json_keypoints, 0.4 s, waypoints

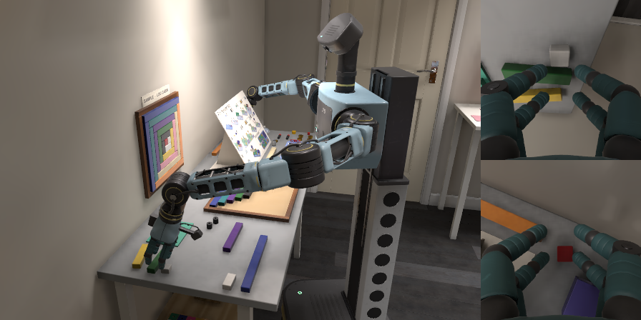R 420 -693 50, 56 6 -83, 11 -99 0, 28, tips 19 -22 131, 19 22 131, -19 22 131, -19 -22 131. L 636 393 45, 31 -7 -95, 21 98 0, 28, tips 18 22 131, 19 -22 131, -19 -22 131, -19 23 131. Base. Camera 442 1252 675, -3 -92 -38, -100 4 -1
{"right": {"points": [352.6, -700.0, 149.6, 417.1, -668.9, 50.4, 422.3, -716.8, 50.5], "thumb": [18.6, -22.4, 131.3], "index": [18.6, 22.0, 131.1], "middle": [-18.6, 22.0, 131.1], "ring": [-18.6, -22.1, 131.0]}, "left": {"points": [598.4, 401.3, 158.6, 641.1, 416.8, 45.0, 631.1, 369.5, 45.0], "thumb": [18.5, 22.2, 130.8], "index": [18.6, -22.4, 130.9], "middle": [-18.6, -21.9, 131.0], "ring": [-18.6, 22.5, 131.0]}, "base": [0.0, 0.0, 0.000]}

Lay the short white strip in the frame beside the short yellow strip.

{"right": {"points": [352.6, -699.7, 150.4, 417.1, -668.6, 51.2, 422.3, -716.5, 51.2], "thumb": [18.6, -22.1, 131.2], "index": [18.6, 21.8, 131.3], "middle": [-18.6, 21.8, 131.3], "ring": [-18.6, -22.8, 131.4]}, "left": {"points": [598.4, 400.5, 137.9, 641.1, 415.7, 24.2, 630.7, 368.5, 24.3], "thumb": [18.4, 21.6, 130.7], "index": [18.6, -22.1, 130.9], "middle": [-18.6, -21.8, 131.0], "ring": [-18.6, 22.1, 130.9]}, "base": [-0.1, -0.2, 0.000]}
